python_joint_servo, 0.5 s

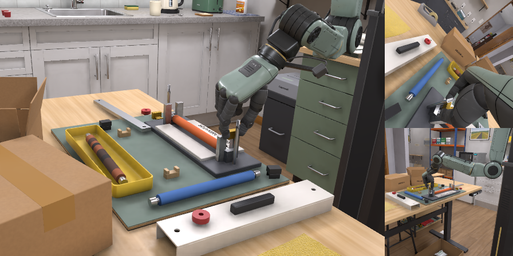R joints -46 -3 107 -25 -75 20, 456 271 97, 8 -21 -97, 93 37 0, 11, tips 20 36 148, 21 77 150, 8 54 76, -13 51 68. Torso joints 769. Base. Camera 714 1079 421, -19 -91 -36, -98 18 5
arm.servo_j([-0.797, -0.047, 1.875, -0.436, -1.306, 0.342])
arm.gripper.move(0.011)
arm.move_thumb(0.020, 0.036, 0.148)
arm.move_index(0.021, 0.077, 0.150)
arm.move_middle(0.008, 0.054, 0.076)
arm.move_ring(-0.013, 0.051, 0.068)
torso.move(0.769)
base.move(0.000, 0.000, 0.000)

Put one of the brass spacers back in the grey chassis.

arm.servo_j([-0.730, -0.066, 1.894, -0.316, -1.259, 0.315])
arm.gripper.move(0.000)
arm.move_thumb(0.023, 0.054, 0.142)
arm.move_index(0.023, 0.059, 0.144)
arm.move_middle(0.008, 0.053, 0.077)
